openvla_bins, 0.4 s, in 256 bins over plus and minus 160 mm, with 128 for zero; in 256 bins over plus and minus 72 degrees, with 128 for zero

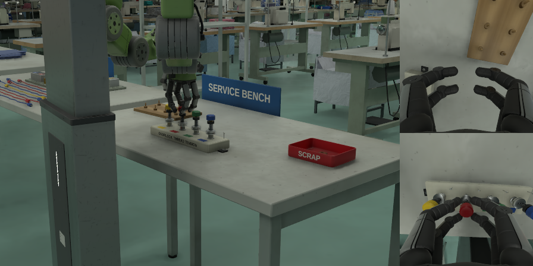R -56 -80 1848, 1 97 25, 70 18 -69, 16, tips 18 -16 146, 18 16 146, -18 16 147, -18 -16 147. L -80 -147 2077, 0 97 25, 58 -20 79, 28, tips 19 22 130, 18 -22 131, -18 -22 131, -18 22 130. Base. Camera 1313, 0 -97 -25

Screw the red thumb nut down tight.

128 128 128 128 54 109 24 128 131 128 128 125 128 128 125 128 128 131 128 128 128 128 128 128 128 59 128 128 128 128 128 128 128 128 128 128 128 128 128 128 128
